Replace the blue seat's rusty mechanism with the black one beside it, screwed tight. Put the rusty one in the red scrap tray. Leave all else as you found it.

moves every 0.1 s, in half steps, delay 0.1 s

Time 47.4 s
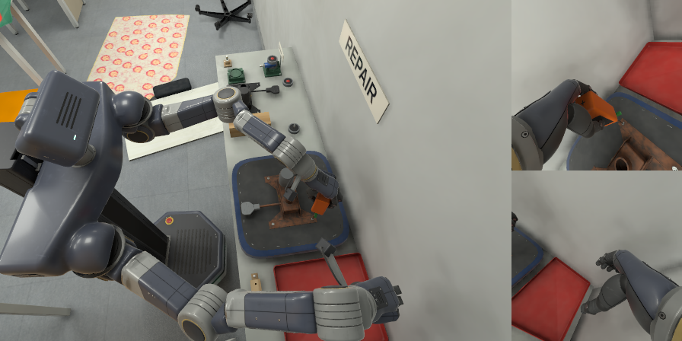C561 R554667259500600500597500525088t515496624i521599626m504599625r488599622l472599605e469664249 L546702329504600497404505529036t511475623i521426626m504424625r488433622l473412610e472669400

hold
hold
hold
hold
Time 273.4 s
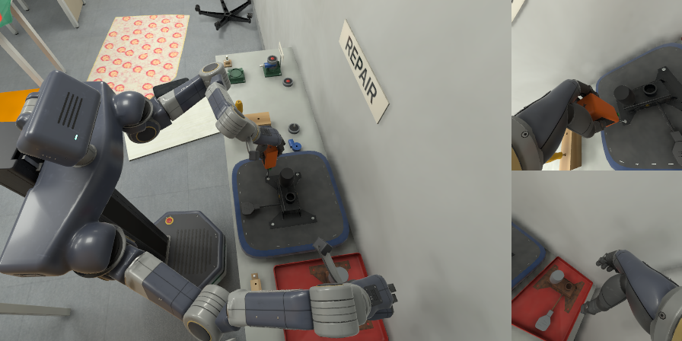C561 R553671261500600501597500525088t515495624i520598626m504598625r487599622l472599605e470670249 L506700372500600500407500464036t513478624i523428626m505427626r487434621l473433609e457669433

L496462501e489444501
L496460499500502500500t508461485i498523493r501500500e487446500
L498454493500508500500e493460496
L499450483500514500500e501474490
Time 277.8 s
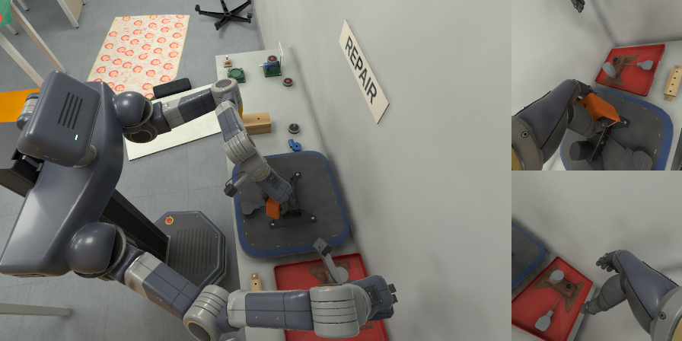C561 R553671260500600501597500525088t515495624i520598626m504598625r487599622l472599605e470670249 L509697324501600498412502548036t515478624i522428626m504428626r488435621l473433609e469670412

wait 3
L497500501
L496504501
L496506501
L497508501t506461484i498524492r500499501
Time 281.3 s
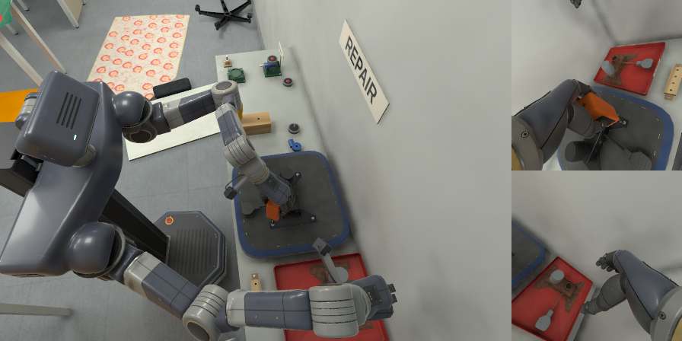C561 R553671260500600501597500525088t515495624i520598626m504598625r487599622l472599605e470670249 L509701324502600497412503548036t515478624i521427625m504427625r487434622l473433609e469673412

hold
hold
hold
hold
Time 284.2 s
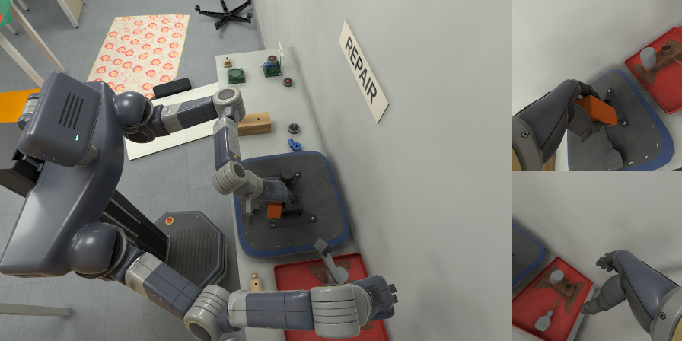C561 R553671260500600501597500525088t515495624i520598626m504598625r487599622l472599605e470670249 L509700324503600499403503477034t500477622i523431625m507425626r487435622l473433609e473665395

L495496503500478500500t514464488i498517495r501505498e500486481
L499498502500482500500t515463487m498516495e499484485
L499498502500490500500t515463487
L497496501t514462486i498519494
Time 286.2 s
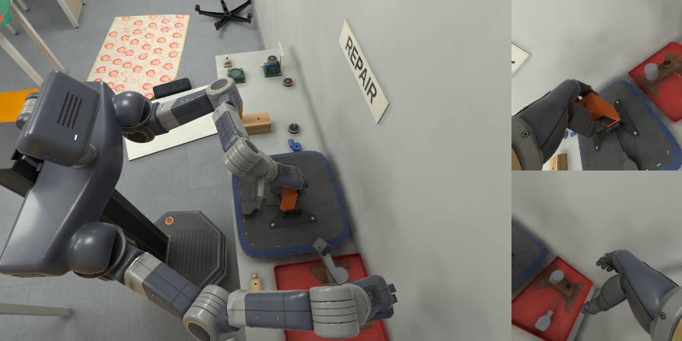C561 R553671260500600501597500525088t515495624i520598626m504598625r487599622l472599605e470670249 L521682326503600499400503494036t516478624i522427626m504428626r487438620l473433609e470655397

L555494511500532500500e500512513
L553496511500534500500
L553494511499534497500
L553498511499534497500
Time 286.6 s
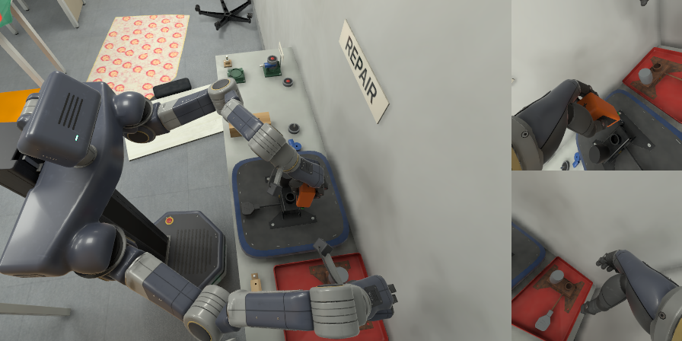C561 R553671260500600501597500525088t515495624i520598626m504598625r487599622l472599605e470670249 L534681327502600498402502519036t516478624i522427626m504427626r487438621l473433609e471659398

L553504511500532500500
L545520510500532500500
L536534507499530497500
L520540504499522497500t503462485
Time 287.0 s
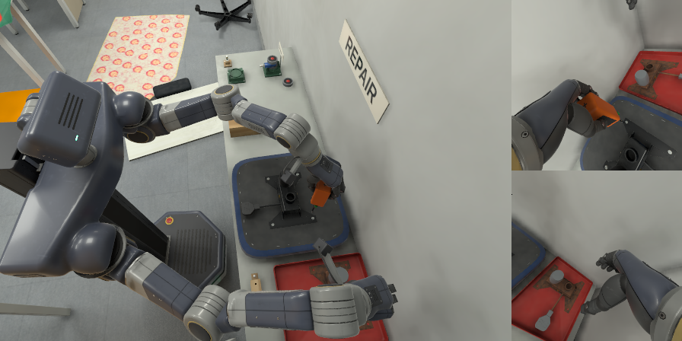C561 R553671260500600501597500525088t515495624i520598626m504598625r487599622l472599605e470670249 L545686329502600498410502543036t516478624i522427626m504427626r487437621l473433609e472664397

L507536504501512498500e503520505
L499532504500506500500
L497530501
L497522501
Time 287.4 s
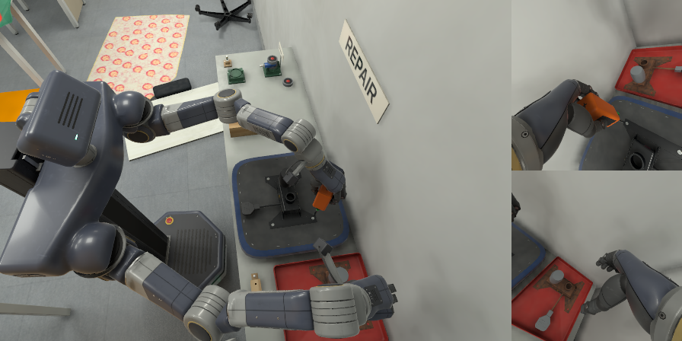C561 R553671260500600501597500525088t515495624i520598626m504598625r487599622l472599605e470670249 L547694329501600498412502548036t515478624i522427626m504427626r487437621l473433609e473669399

L497512501
L497506503
L495504503
hold
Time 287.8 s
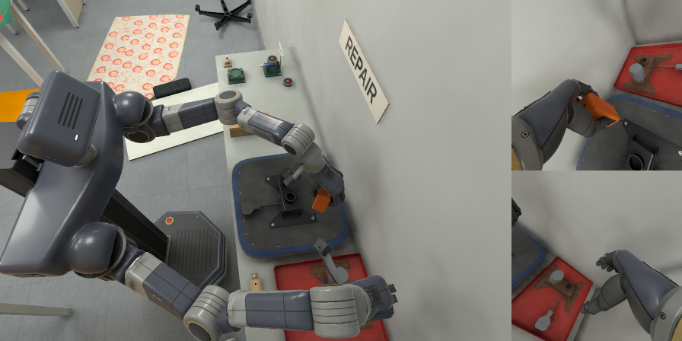C561 R553671260500600501597500525088t515495624i520598626m504598625r487599622l472599605e470670249 L547697330502600498412503548036t515478624i522427626m504427626r487437621l473433609e473671399

hold
hold
L497496501
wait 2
L497500501
L497504503
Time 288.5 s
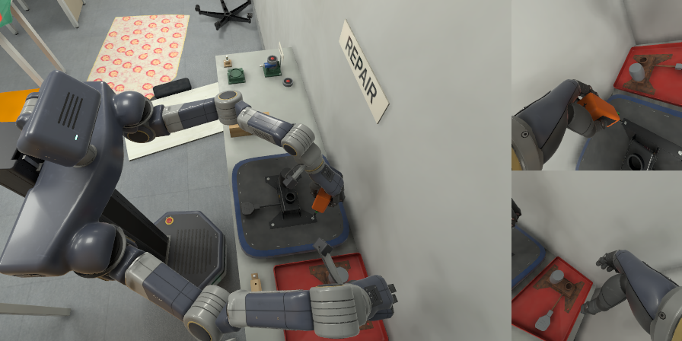C561 R553671260500600501597500525088t515495624i520598626m504598625r487599622l472599605e470670249 L547697329502600498412503548036t515478624i522427626m504427626r487437621l473433609e473671399

L497506503
L497506503
L497508501
L497510501r501501500
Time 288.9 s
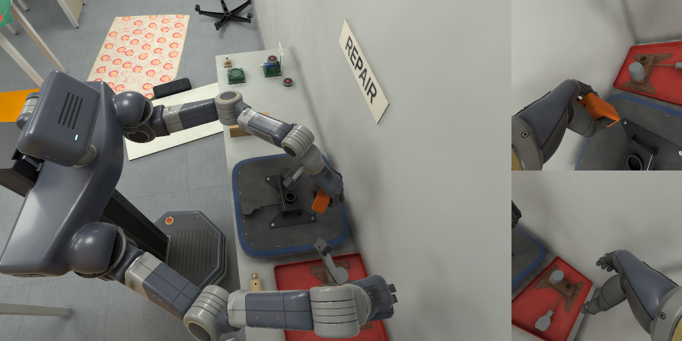C561 R553671260500600501597500525088t515495624i520598626m504598625r487599622l472599605e470670249 L547699330501600498412502548036t515478624i522427626m504427626r487437621l473433609e473672400

L497512501
L497516503
Lm500514495r500499500
hold
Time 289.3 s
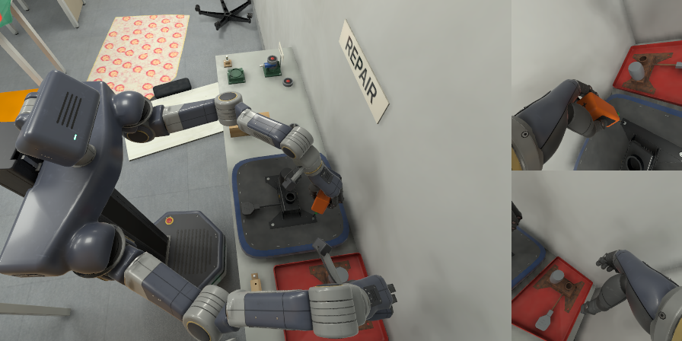C561 R552671260500600501597500525088t515495624i520598626m504598625r487599622l472599605e470670249 L547700329502600497412504548036t515478624i522427626m504427626r488438621l473433609e473673400

hold
Lr500501500
hold
hold
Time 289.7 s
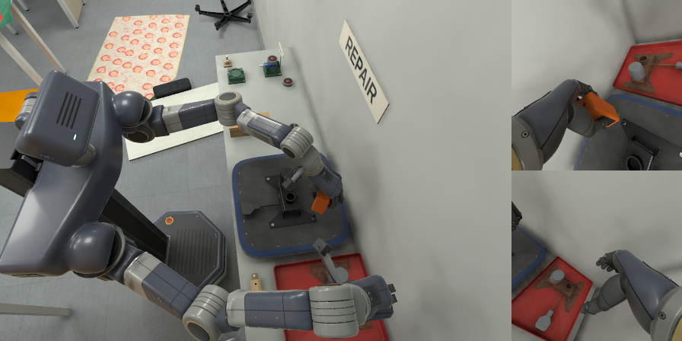C561 R553671260500600501597500525088t515495624i520598626m504598625r487599622l472599605e470670249 L547700329502600497412503548036t515478624i522427626m504427625r488438621l473433609e473673400

hold
L499516504r500499500
hold
hold
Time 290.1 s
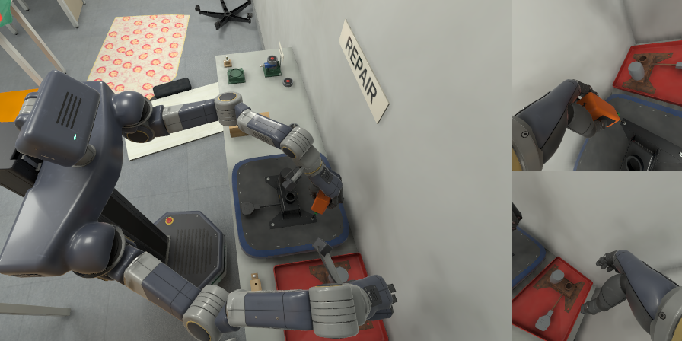C561 R553671260500600501597500525088t515495624i520598626m504598625r487599622l472599605e470670249 L547700329502600497412503548036t515478624i522427626m504427625r488437621l473433609e473673400

L497516503r501501500
hold
hold
L499516504
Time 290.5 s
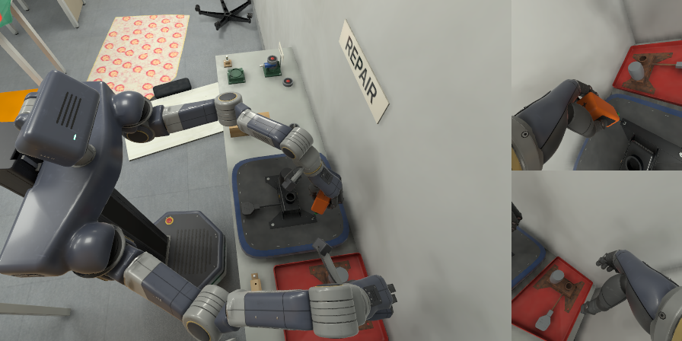C561 R553671260500600501597500525088t515495624i520598626m504598625r487599622l472599605e470670249 L547701329502600497412503548036t515478624i522427626m504427625r488438621l473433609e473673400

hold
hold
hold
L499516504
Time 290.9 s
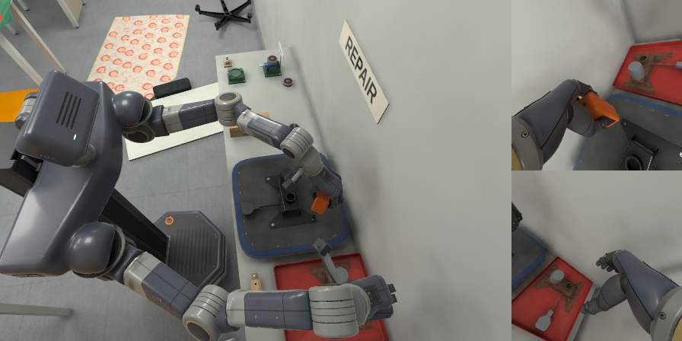C561 R553671260500600501597500525088t515495624i520598626m504598625r487599622l472599605e470670249 L547701329502600497412503548036t515478624i522427626m504427625r488438621l473433609e473673400

hold
L497516503
hold
L498516506
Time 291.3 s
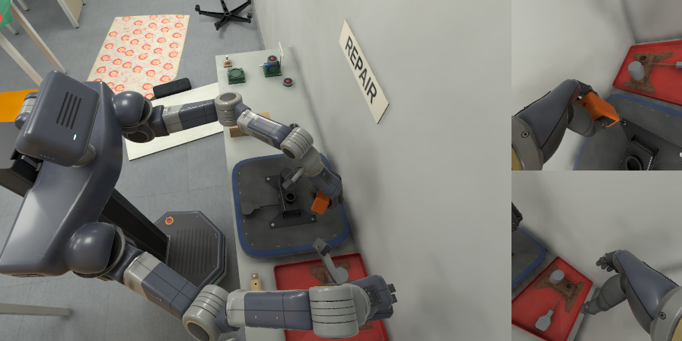C561 R553671260500600501597500525088t515495624i520598626m504598625r487599622l472599605e470670249 L547701329502600497412503548036t515478624i522427626m504427625r488438621l473433609e473674400

hold
hold
hold
hold
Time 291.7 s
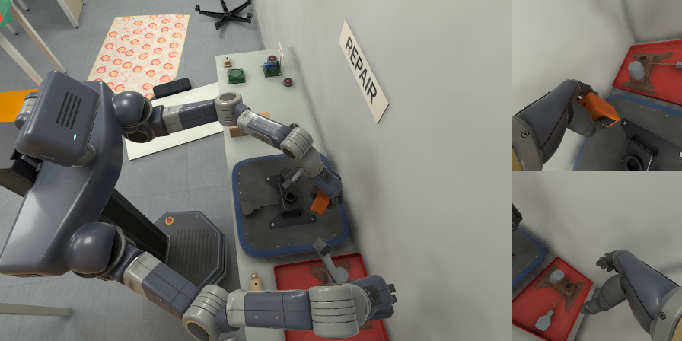C561 R553671260500600501597500525088t515495624i520598626m504598625r487599622l472599605e470670249 L547701329502600497412503548036t515478624i522427626m504427625r488438621l473433609e473674400

hold
hold
hold
hold
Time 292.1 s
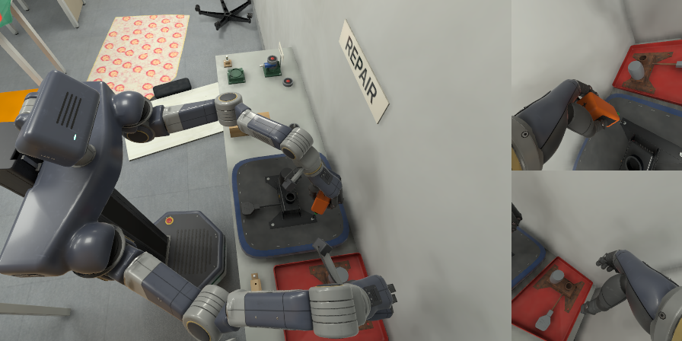C561 R553671260500600501597500525088t515495624i520598626m504598625r487599622l472599605e470670249 L547702329502600497412503548036t516478624i522427626m504428625r488438621l473433609e473674400

Li498525492m500513496r500498500
hold
hold
Lt499463486i500527492r500499501
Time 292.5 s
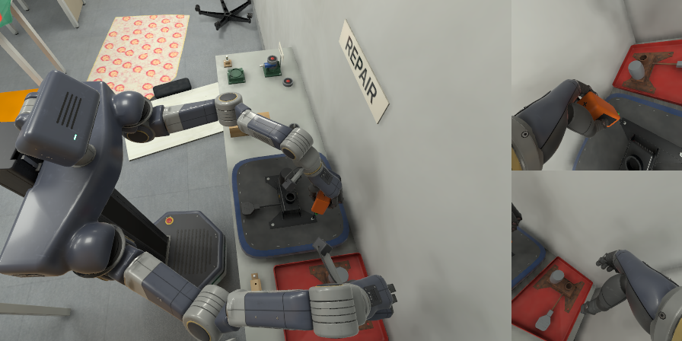C561 R553671260500600501597500525088t515495624i520598626m504598625r487599622l472599605e470670249 L547702330502600497412503547035t520477624i520426626m504428625r488439620l473433609e473674400

hold
Lt494464486r500495502
Lt490463486m501510497r500493502
Lt484463486m501507498r499497501
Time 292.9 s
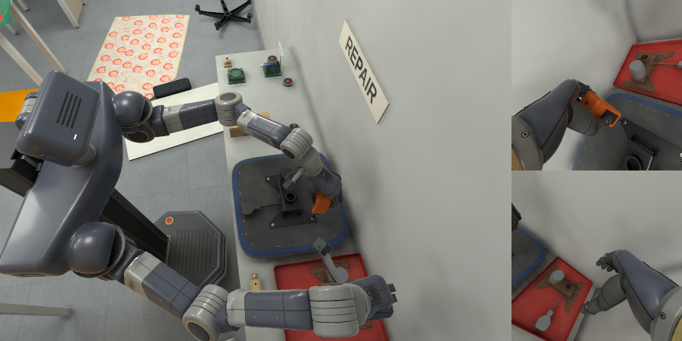C561 R553671261500600501597500525088t515495624i520598626m504598625r487599622l472599605e470670249 L547702330502600497411503546032t530476623i518426625m503433624r488437621l473433609e473674400

Lt481463485i502528491m501506498r499501499
Lt480463485r500504499
L496510499
hold
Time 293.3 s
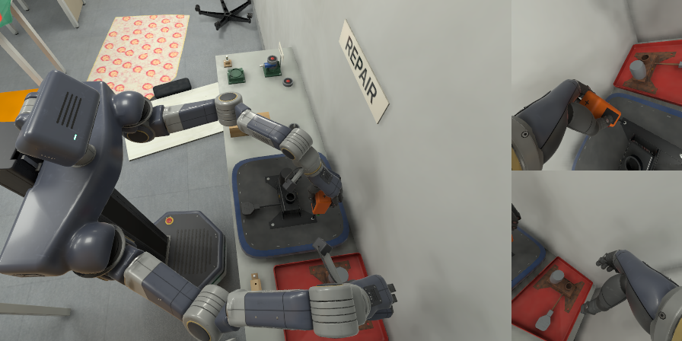C561 R553671260500600501597500525088t515495624i520598626m504598625r487599622l472599605e470670249 L547702330502600497411503546032t529476624i518426625m503433624r488438621l473433609e473674400

Lt480463485r500498501
Lm502507498r499496501
hold
hold
L496502501500492500500r500502499
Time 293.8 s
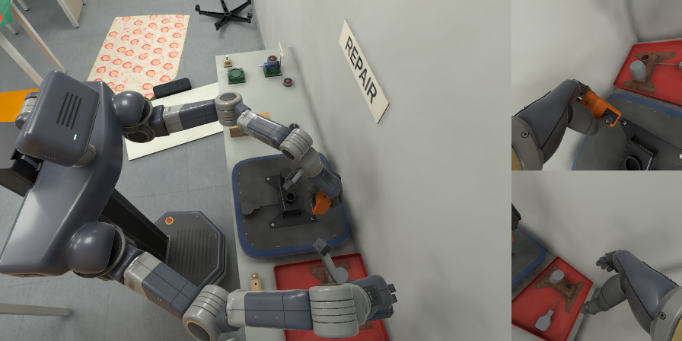C561 R553671260500600501597500525088t515495624i520598626m504598625r487599622l472599605e470670249 L547702330502600497411503545032t529476624i518425625m504432625r487435622l473433609e473674400

L496496501500476500500e499488496
L496496501502468501500
L497496501502468501500
L497496503500468500500t485462484i502527492m501510496
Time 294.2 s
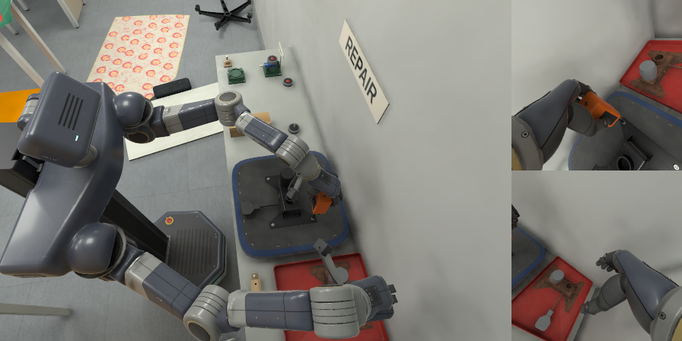C561 R553671260500600501597500525088t515495624i520598626m504598625r487599622l472599605e470670249 L547701329502600498402502522035t520477624i520426625m504429626r487437621l473433609e473670397

L496494505498466499500
L497492503500466500500i500526493m501512496r501504499e499484477
L497492503501466498500t491463485i499525493e500482473
L497490503501468498500t494464485m500515495r500501500e501488469
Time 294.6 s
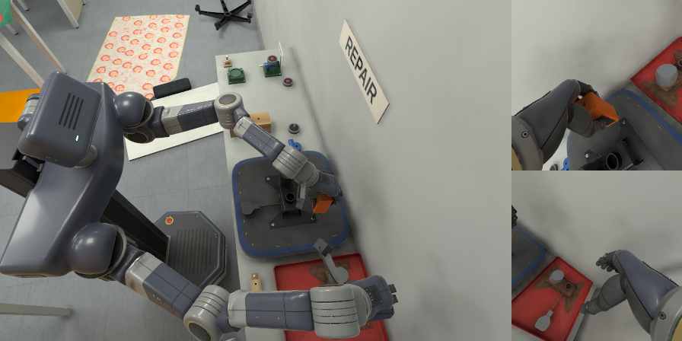C561 R553671260500600501597500525088t515495624i520598626m504598625r487599622l472599605e470670249 L547701329503600498400503493036t510477624i523427626m506426626r488437621l473433609e473667392

L495488503500472500500e500488468
L495488503500474500500t500464486i498522494
L495488503500476500500t504464487
L495488503500478500500
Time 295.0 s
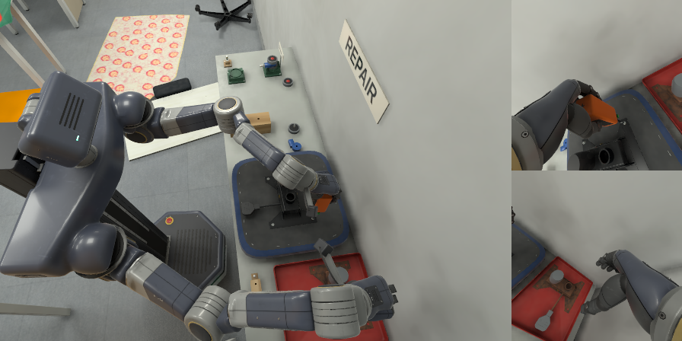C561 R553671260500600501597500525088t515495624i520598626m504598625r487599622l472599605e470670249 L547701329503600499404503472034t502477623i524430625m506425626r487435621l473433609e473666386

L493490502502482501500t511464487i497518494
Lt514464487r501503499
L497500501500498500500t516464487m498517495
L499500504
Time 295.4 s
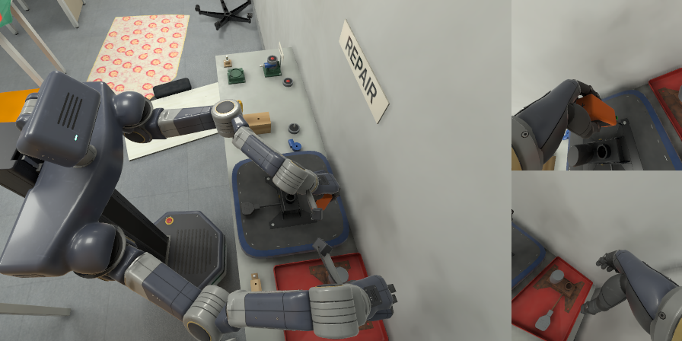C561 R553671260500600501597500525088t515495624i520598626m504598625r487599622l472599605e470670249 L547700329503600499407503464035t504477623i523429626m506425626r487436621l473433609e473665383

Lt514463486i497520493
Li497522493r499500500
hold
L496494501t509462486i499524493r500497501
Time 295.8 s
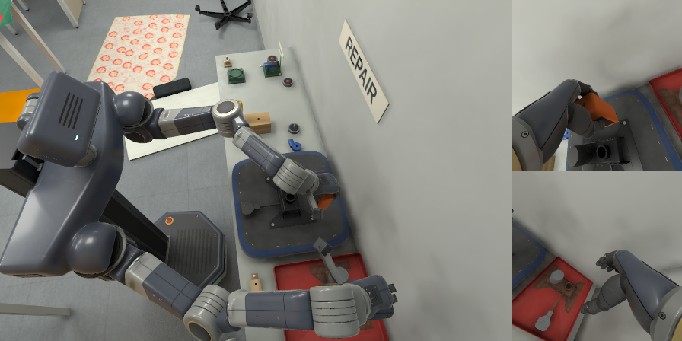C561 R553671260500600501597500525088t515495624i520598626m504598625r487599622l472599605e470670249 L547700330503600499407503464036t511477624i522427626m505426626r487438621l473433609e473665383

L497482501
L497466503
L497460503t508462485m500515495r500501500
L494458505500502500500
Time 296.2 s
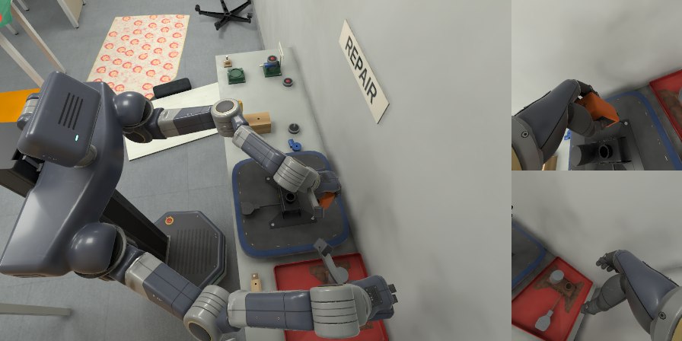C561 R553671260500600501597500525088t515495624i520598626m504598625r487599622l472599605e470670249 L547695330503600499407503464036t514478624i523427626m505427626r487436621l473433609e473662382

L493454510500508500500
L493450521500514500500m499514495r500499500
L490452539500522500500e498482547
L485458554500530500500e492486577
